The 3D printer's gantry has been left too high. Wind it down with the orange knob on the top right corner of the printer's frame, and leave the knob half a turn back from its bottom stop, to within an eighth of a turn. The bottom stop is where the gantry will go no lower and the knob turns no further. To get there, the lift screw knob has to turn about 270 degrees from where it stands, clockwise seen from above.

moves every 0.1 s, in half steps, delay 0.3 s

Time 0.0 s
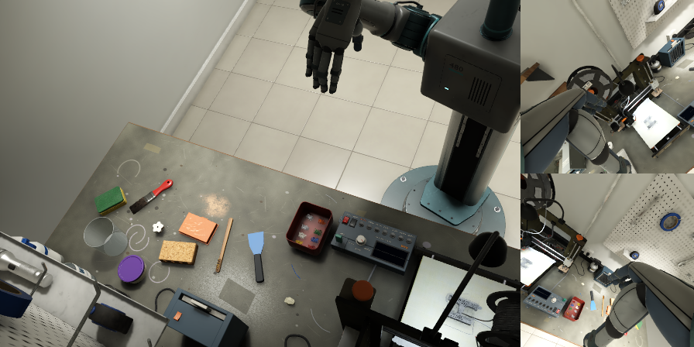C558 R506670401500600500444500417093t515490622i521603619m504605623r487605619l472601598e500688475 L594677335500600500554500584093t515510622i521397619m504395623r487394619l472398598e663695359

hold
Rm500499500
Ri498500500m500485501r500493502l500498501
Ri496500500m500461494r500464501l501481507
Ri495500500m501442477r501442485l504457503
Rm502448466r503439464l509440482
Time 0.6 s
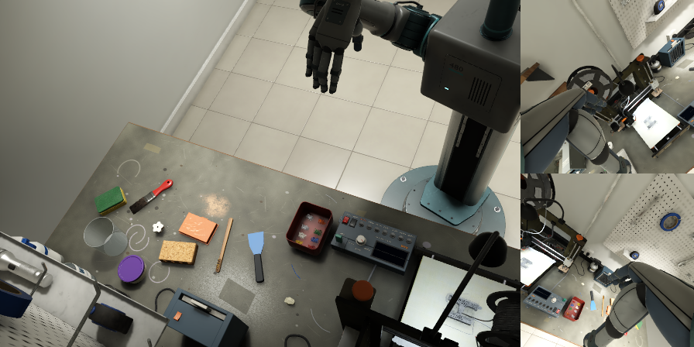C558 R506670401500600500444500417093t515490622i521603619m504602623r487604620l472601599e500688475 L593677335500600500554500584093t515510622i521397619m504395623r487394619l472398598e663695359

Rm502470470r504461461l509451468
Ri499500500m501489483r503483472l507474470
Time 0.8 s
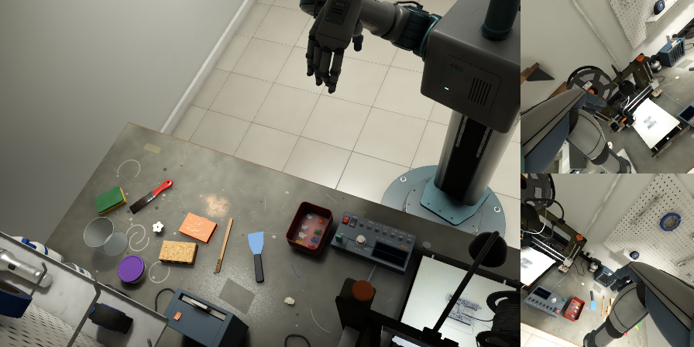C558 R506670401500600500444500417080t515490622i518603619m504567618r487571621l473582605e500688475 L593677335500600500554500584093t515510622i521397619m504395623r487394619l472398598e663695359

Rm501497493l503492483
Rt500501500i500499500r500499494
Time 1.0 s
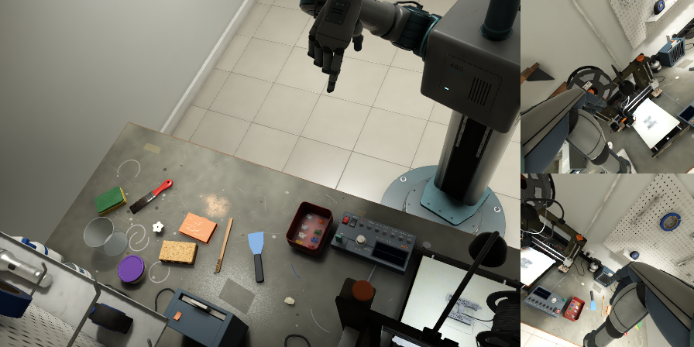C558 R506670401500600500444500417066t515490622i516603619m506539594r490536592l479540588e500688475 L593677335500600500554500584093t515510622i521397619m504395623r487394619l472398598e663695359

R501504484496492506500t500512500i499489503l501499497
R501510460491480515500t500512500r500500498l501500499
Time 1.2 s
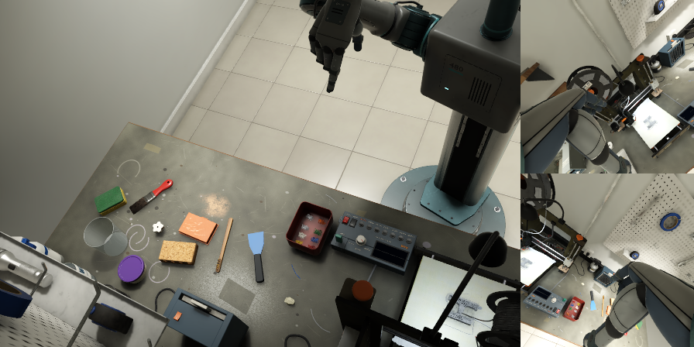C558 R506670401500600500444500417065t515490622i516603619m506537588r491532581l481533573e500688475 L593677335500600500554500584093t515510622i521397619m504395623r487394619l472398598e663695359

R502518440488470521500t500511500
R503522426484464527500t500501500i501500500
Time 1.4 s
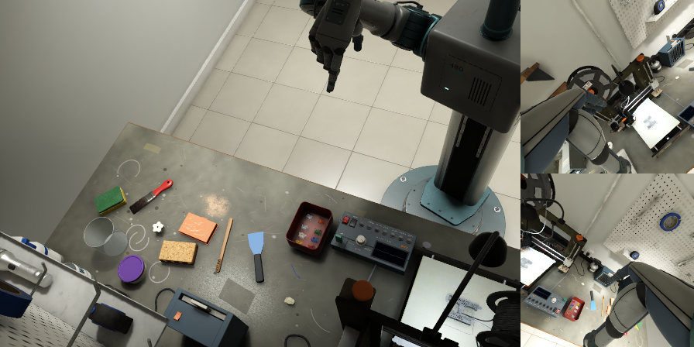C558 R506670400498600498446498416060t515493622i516601619m506536587r491532579l481532571e500689474 L594677335500600500554500584093t515510622i521397619m504395623r487394619l472398598e663695359

R502524424482464529500t500513500i501489502m500499498r500499498l501500498
R503524426482462529500t500504500i500495501m499500500r500500499l501500500
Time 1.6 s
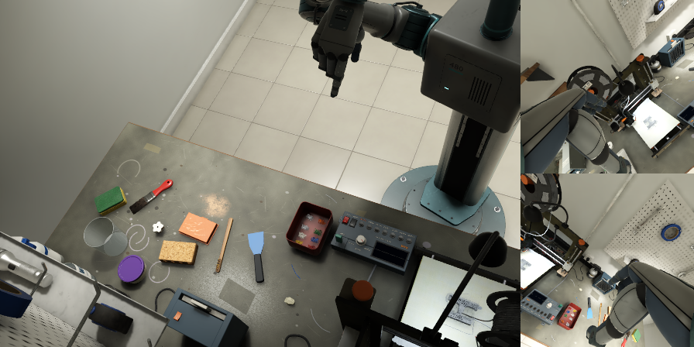C558 R506671395493600495453492412050t515500622i515594621m506536587r491532578l482532571e499690472 L594677335500600500554500584093t515510622i521397619m504395623r487394619l472398598e663695359

R501526428482460529500
R501528428482460529500t500508499i500490500m500500499r500500499l501500500
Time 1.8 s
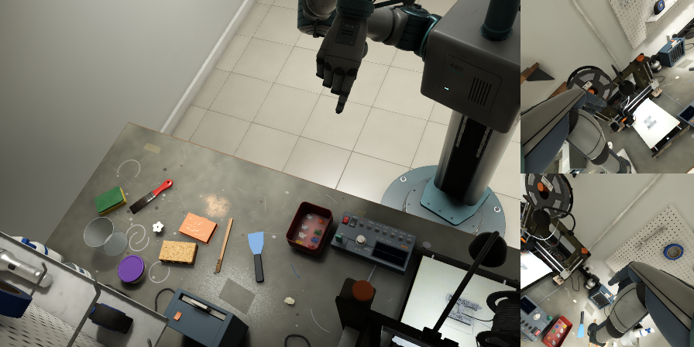C558 R506674387483598488467483407048t515502622i515593621m506536587r491532578l482532571e497695467 L593677335500600500554500584093t515510622i521397619m504395623r487394619l472398598e663695359

R501528428482462529500t500499500i500501500m500500501r500499500l500500501
R501528430482462529500
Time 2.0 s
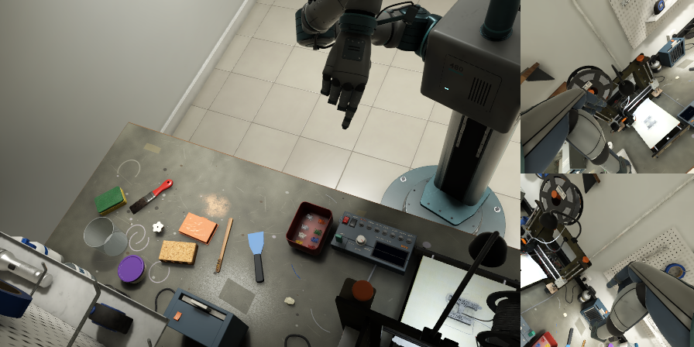C558 R506676378475594478484474405038t515508622i516587623m506536586r491531578l482532570e495700463 L594677335500600500554500584093t515510622i521397619m504395623r487394619l472398598e663695359

R501530430482460529500m500500501
R499530432482462529500e493552484
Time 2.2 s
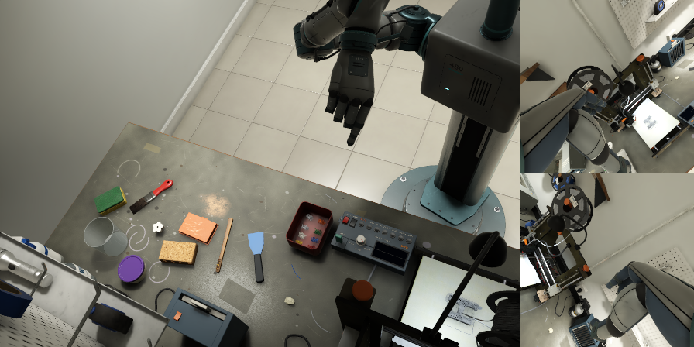C558 R506680368467588466505466406032t515512622i516582623m506536586r491531578l482532570e492710458 L593677335500600500554500584093t515510622i521397619m504395623r487394619l472398598e663695359

R499530434480462530500e492542497
R497530436482462529500e494530500
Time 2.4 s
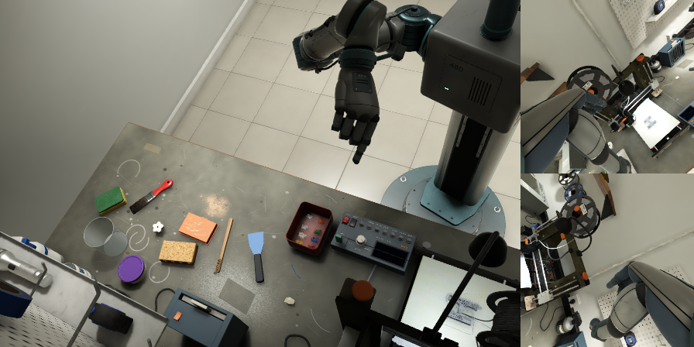C558 R506682362464583458519462409038t515508622i515587623m506536587r491531578l482532570e492713456 L593677335500600500554500584093t515510622i521397619m504395623r487394619l472398598e663695359

R497532436482460529500e496524500
R497532436482460529500e498522498
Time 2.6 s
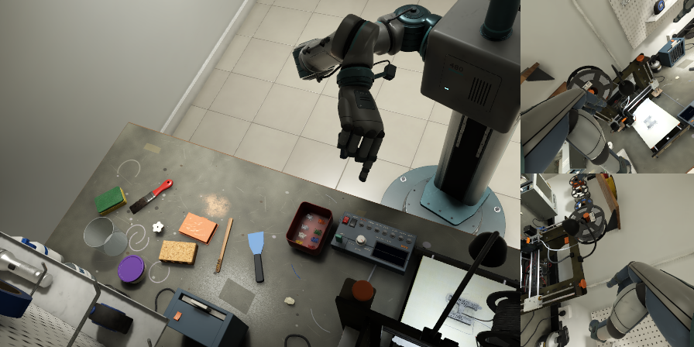C558 R506686352461574444541459418040t515507622i515588622m506536587r491531578l482532571e491721454 L593677335500600500554500584093t515510622i521397619m504395623r487394619l472398598e663695359

R495534436482462529500e503524486
R495534438482462529500e508522475
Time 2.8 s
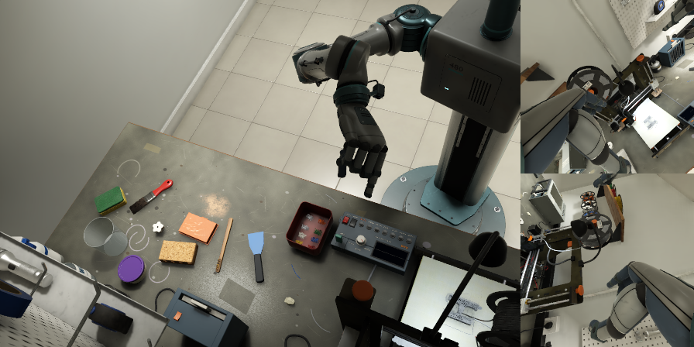C558 R506688346462568437553460425040t515507622i515588622m506536587r491531578l482532571e491722454 L593677335500600500554500584093t515510622i521397619m504395623r487394619l472398598e663695359

R495534438482460529500e514522469
R496534440480460530500
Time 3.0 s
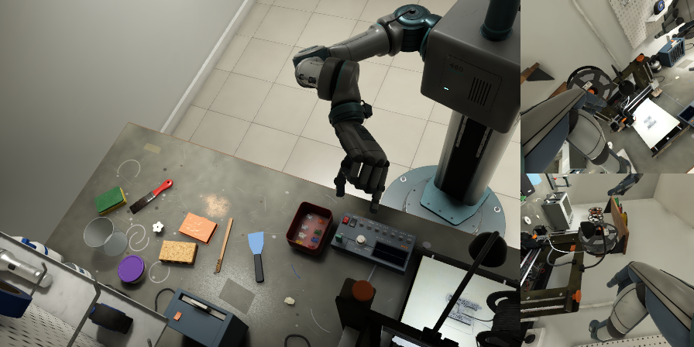C558 R505691339465559427568462437040t515507622i515588622m506536587r491531578l482532571e490724453 L593677335500600500554500584093t515510622i521397619m504395623r487394619l472398598e663695359

R496536442482462529500
R496534446484464529500e529500458
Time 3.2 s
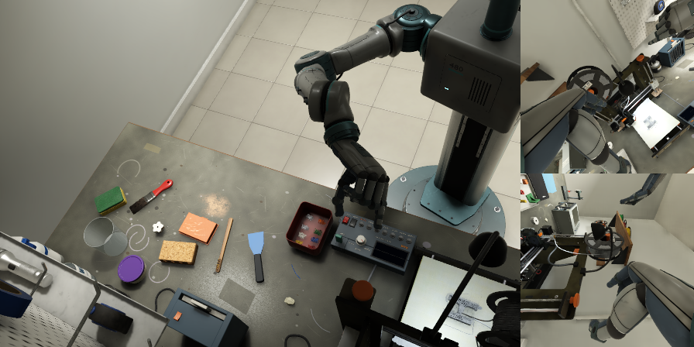C558 R505696330472549417583469453040t515507622i515588622m506536587r491531578l482532571e492728449 L593677335500600500554500584093t515510622i521397619m504395623r487394619l472398598e663695359

R496528452484468527500
R495522460486472523500
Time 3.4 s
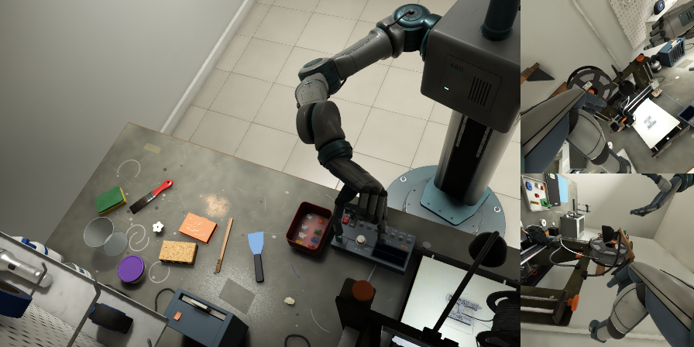C558 R505699324479540411591475468040t515507622i515588622m506536587r491531578l482532571e495730443 L593677335500600500554500584093t515510622i521397619m504395623r487394619l472398598e663695359

R500522468489476519500
R500516474491482515500e530474470
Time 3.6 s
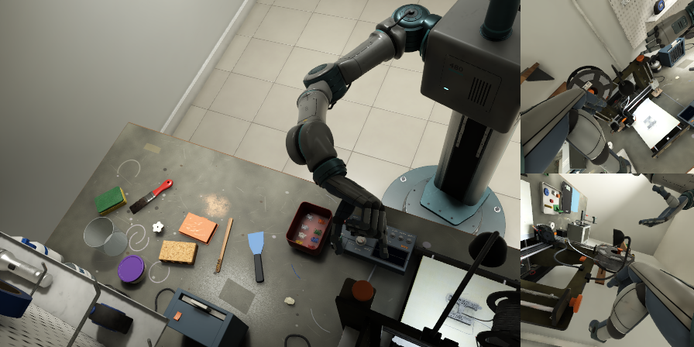C558 R505702319485535408596481478040t515507622i515588622m506536587r491531578l482532571e497730441 L593677335500600500554500584093t515510622i521397619m504395623r487394619l472398598e663695359

R499510482495488510500
R497506490496494506500
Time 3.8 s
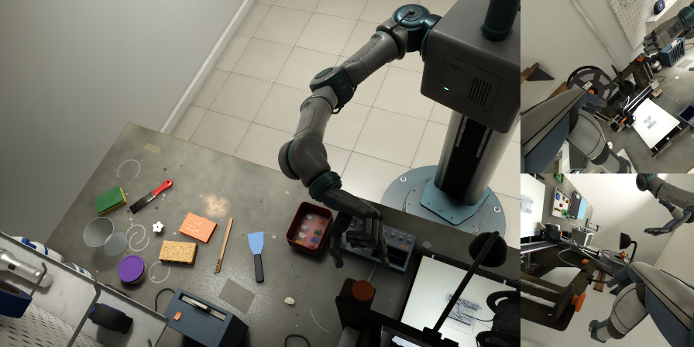C558 R505704315492530405599488488040t515507622i515588622m506536587r491531578l482532571e500728436 L593677335500600500554500584093t515510622i521397619m504395623r487394619l472398598e663695359

R500504494498498504500
hold
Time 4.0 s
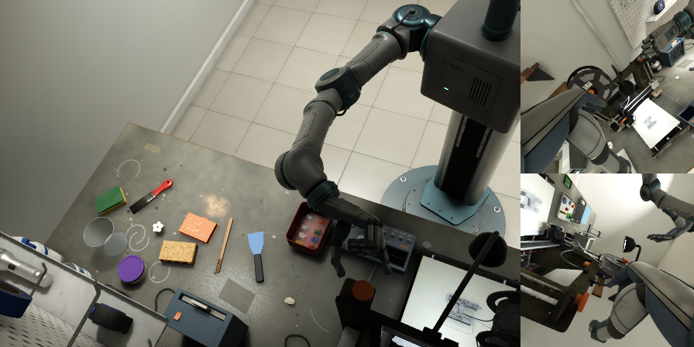C558 R505706312498527404600493496040t515507622i515588622m506536587r491531578l482532571e505724432 L593677335500600500554500584093t515510622i521397619m504395623r487394619l472398598e663695359

hold
R500502498500500500500t500501500i500499500
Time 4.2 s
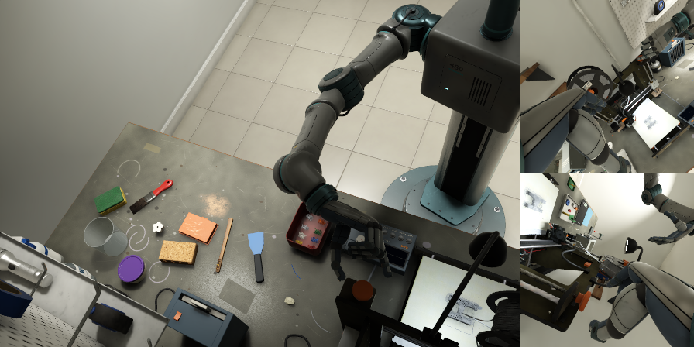C558 R505706312498526403600494497040t515507622i515588622m506536587r491531578l482532571e506724431 L594677335500600500554500584093t515510622i521397619m504395623r487394619l472398598e663695359

R497510492t500506500i500495501
R497516482
R496520478t500503500i500492501
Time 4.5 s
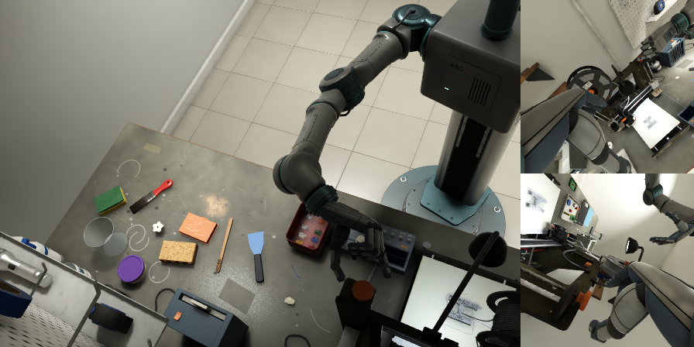C558 R505706311498526403600495497040t515507622i515588622m506536587r491531578l482532571e507724430 L593677335500600500554500584093t515510622i521397619m504395623r487394619l472398598e663695359

R499522480i499495500
R499520484i499498500
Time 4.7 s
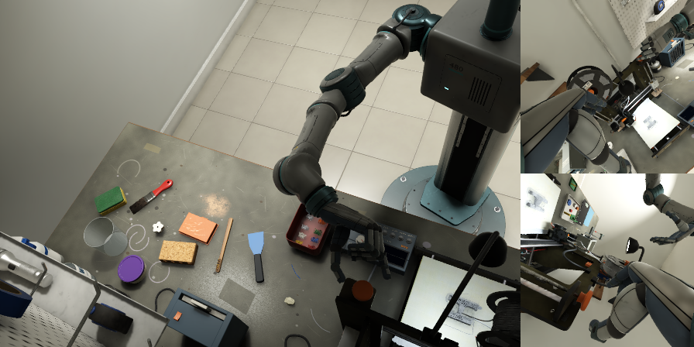C558 R504708310498526403600495497036t515510622i516585623m506536587r491531578l482532571e509723429 L593677335500600500554500584093t515510622i521397619m504395623r487394619l472398598e663695359

R497516488t500501500
R497510492t500504500
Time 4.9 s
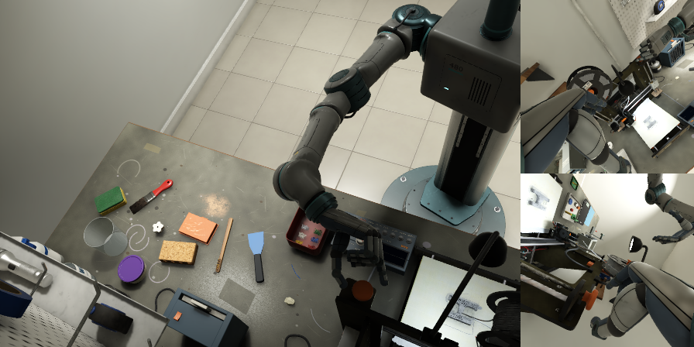C558 R504709308499526403600495497032t515512622i516583623m506536587r491531578l482532571e510723427 L593677335500600500554500584093t515510622i521397619m504395623r487394619l472398598e663695359

R500506496t500505500
Rt500505500i500504500
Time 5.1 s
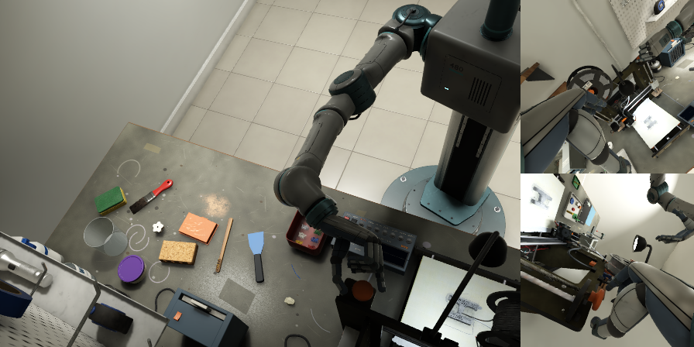C558 R504712306498526403600495497031t515512622i515580623m506536587r491531578l482532571e514721425 L593677335500600500554500584093t515510622i521397619m504395623r487394619l472398598e663695359

hold
Ri500504500
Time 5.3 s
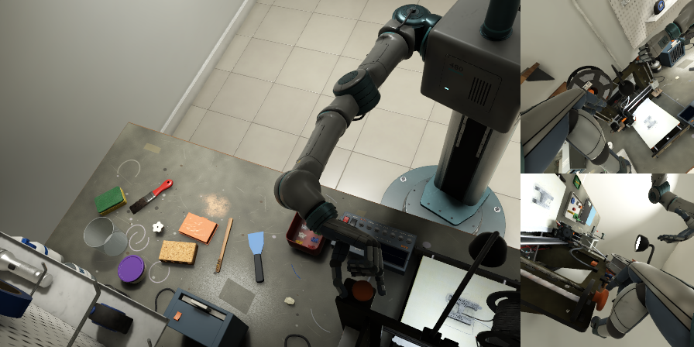C558 R503713306498526403600495497029t515514622i515580623m506536587r491531578l482532571e515721424 L593677335500600500554500584093t515510622i521397619m504395623r487394619l472398598e663695359

hold
Rt500501500
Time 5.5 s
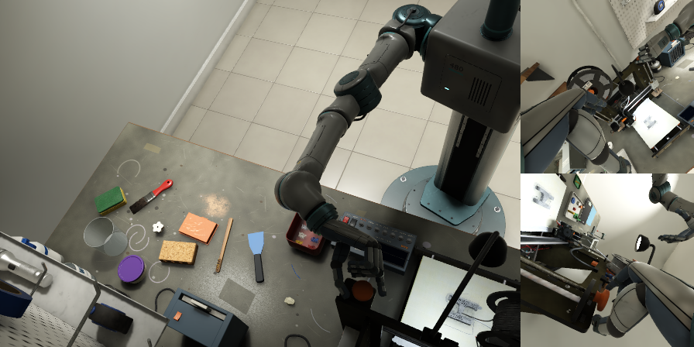C558 R504713305498526403600495497028t515516622i515581623m506536587r491531578l482532571e515721424 L594677335500600500554500584093t515510622i521397619m504395623r487394619l472398598e663695359

Rt500497500
R500502500t500503499i500494501m500500499r500500499l501500499
R500504500t501512497i501484500m500499496r500499496l501500497
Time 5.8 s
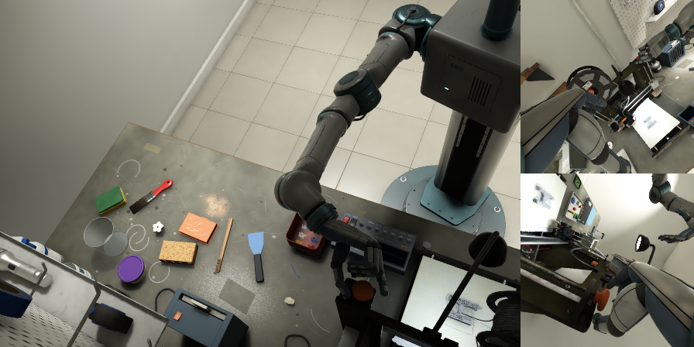C558 R504713305498526403600495497028t515517622i515585623m506536587r491531578l482532571e515721424 L594677335500600500554500584093t515510622i521397619m504395623r487394619l472398598e663695359

R500504500500502500500t502522494i502475498m500498496l502499496
Rt502521494i502478497m500498496r500499496l502499496
R504502500500508500500t503524493i502479495m501498496r500499496l502500496
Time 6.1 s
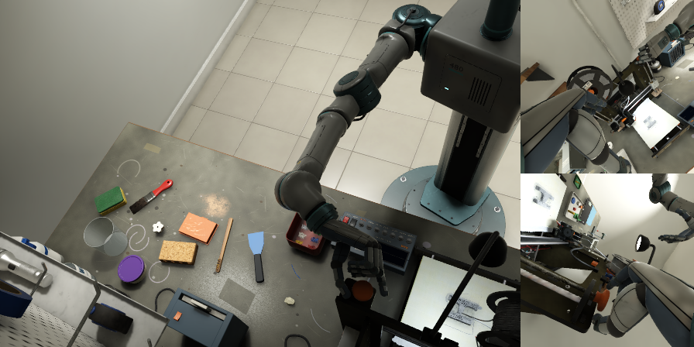C558 R504713306498526403600495497022t515520621i515578623m506536586r491531577l482532569e515722424 L593677335500600500554500584093t515510622i521397619m504395623r487394619l472398598e663695359

R506502500500516500500m501498496r500499496l502500496
R504502502500522500500t505525492i503479494m500499496r500499496l501499496
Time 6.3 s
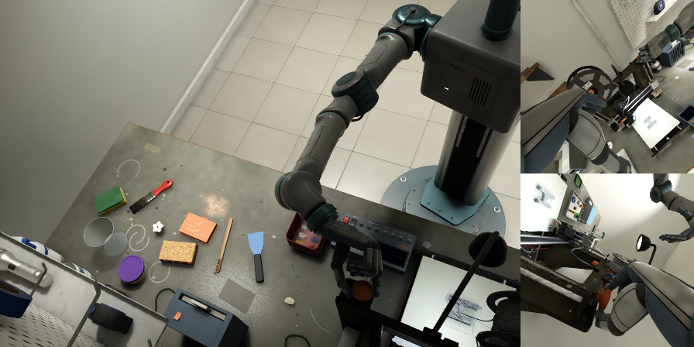C558 R503714305497526403600495496013t514524620i516570623m506535583r492530575l483531567e513723425 L593677335500600500554500584093t515510622i521397619m504395623r487394619l472398598e663695359

R506502500500526500500t505526491m500499496r500499496l501499496
R506502500500528500500m500499496r500499496l500499496
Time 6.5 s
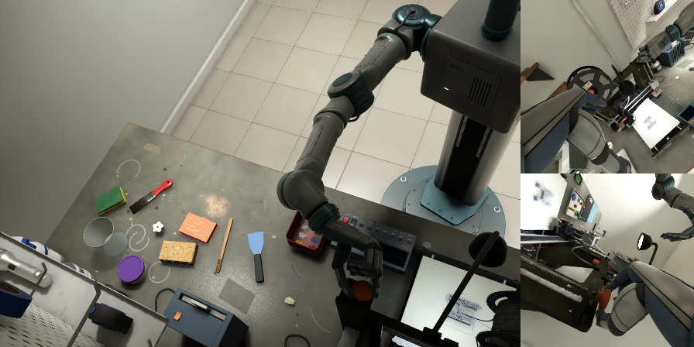C558 R503714305492526404599495490011t513525621i515568623m507533581r492529573l484531564e509726428 L594677335500600500554500584093t515510622i521397619m504395623r487394619l472398598e663695359

R508502499502530500500m500499496r500499496
R508504499502532498500m500499496r500499496l500500498
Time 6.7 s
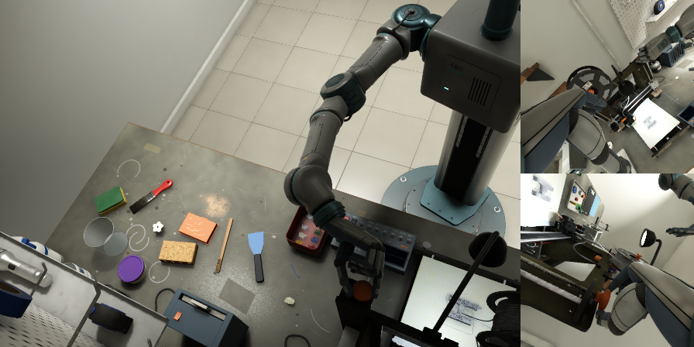C558 R503714305485526405598495483011t513525621i516568623m507533579r492529572l484530562e507728430 L593677335500600500554500584093t515510622i521397619m504395623r487394619l472398598e663695359

R510504499500534500500
R512504499500534500500m500500497r500500497l500501499
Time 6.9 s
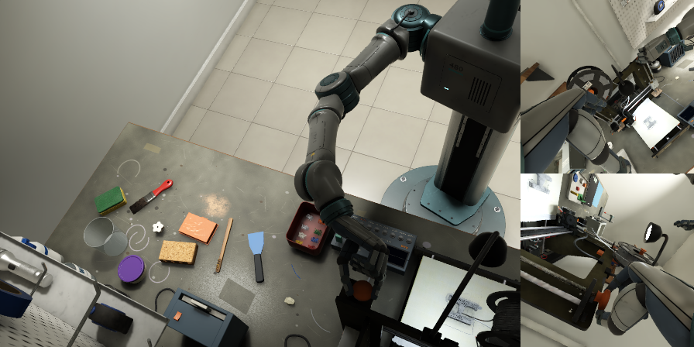C558 R503713305472526408595496470010t513525621i516568622m507532576r492528569l484530559e502730434 L593677335500600500554500584093t515510622i521397619m504395623r487394619l472398598e663695359

R512504497500534500500
R512504497500536500500
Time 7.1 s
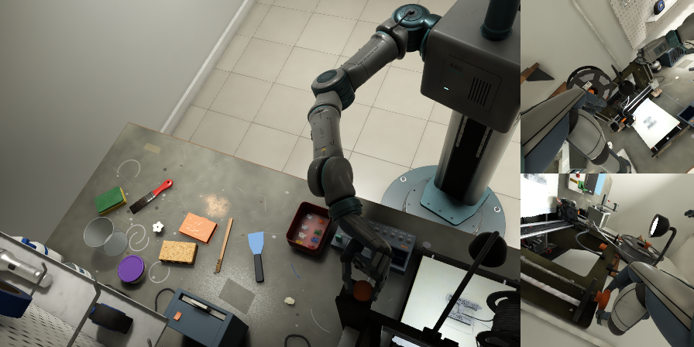C558 R503714305463526411592495461010t513525621i516568622m507532574r492528567l483530558e501730435 L593677335500600500554500584093t515510622i521397619m504395623r487394619l472398598e663695359

R514504497502536500500t506526490m500501498r500501498
R514504495502536500500
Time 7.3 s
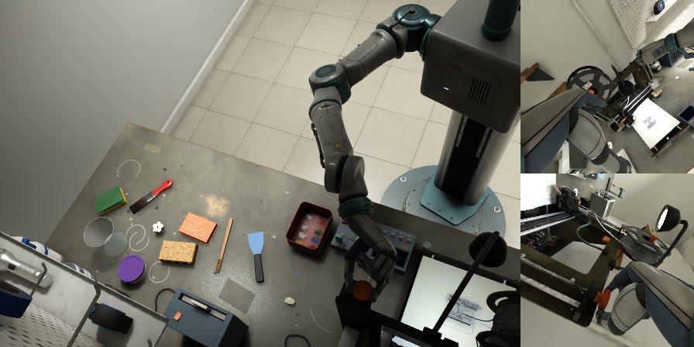C558 R503714305452526416586495450010t513525622i516568622m507532572r492528566l483530557e500727437 L593677335500600500554500584093t515510622i521397619m504395623r487394619l472398598e663695359

R514504495500536500500
R514504495500536500500t507527490i503480495m500500499r500501498
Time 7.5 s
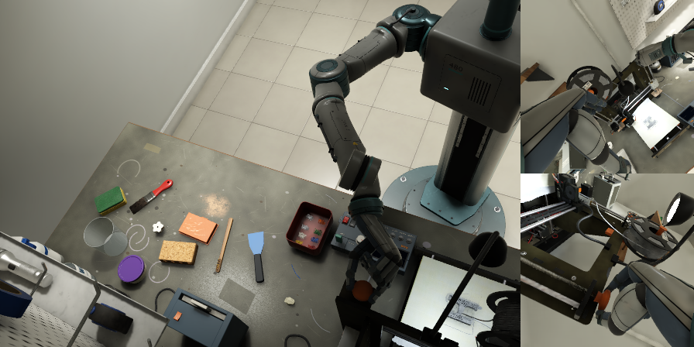C558 R504713305439526425576495436010t513525622i516568622m507532571r492528566l483531557e501722437 L593677335500600500554500584093t515510622i521397619m504395623r487394619l472398598e663695359

R514504495500536500500
R514504493500534500500
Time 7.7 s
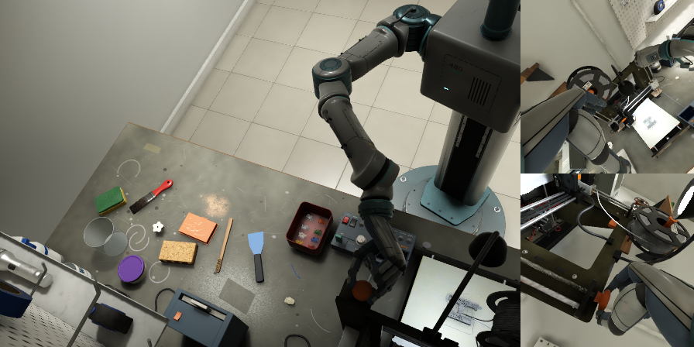C558 R503713305429526434567495426011t513525622i516568622m507533570r492528565l483531557e503720435 L593677335500600500554500584093t515510622i521397619m504395623r487394619l472398598e663695359

R516504493502530500500
R516506493502528500500
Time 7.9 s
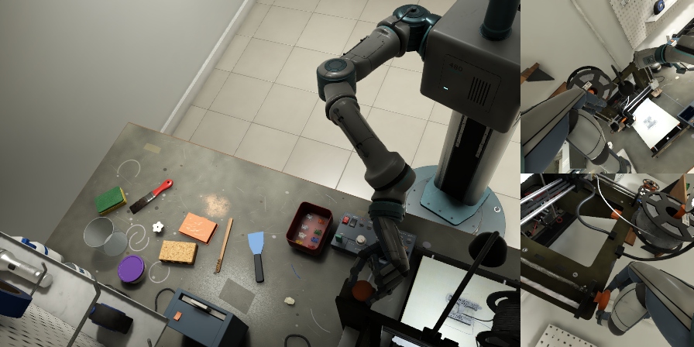C558 R503713305423526441560495420010t513525622i516568622m507533570r492529565l483531557e504719434 L593677335500600500554500584093t515510622i521397619m504395623r487394619l472398598e663695359

R516506493500526500500
R516506493500524500500
